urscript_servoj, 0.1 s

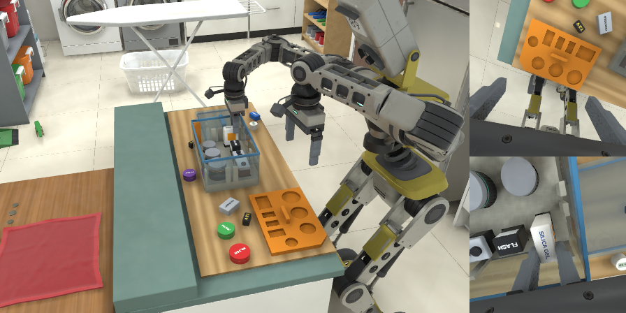R joints 99 70 -94 112 -85 93 51, 396 -316 107, 0 0 -100, -15 -99 0, 23. L joints 130 33 -101 99 -55 96 -115, 387 117 283, 0 0 -100, 0 -100 0, 110. Torso joints 309. Base. Camera 864 890 871, -30 -77 -56, -93 37 -2
servoj([1.7236, 1.2214, -1.6382, 1.9581, -1.4916, 1.6216, 0.8908]) # right
rq_move(202) # right
servoj([2.2754, 0.5777, -1.7648, 1.7342, -0.9631, 1.6793, -2.0084]) # left
rq_move(0) # left
set_torso([0.309])
set_base([0.000, 0.000, 0.0000])

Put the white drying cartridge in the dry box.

servoj([1.7017, 1.2240, -1.6467, 1.9623, -1.5110, 1.5966, 0.8909]) # right
rq_move(233) # right
set_base([0.000, 0.000, 0.0003])
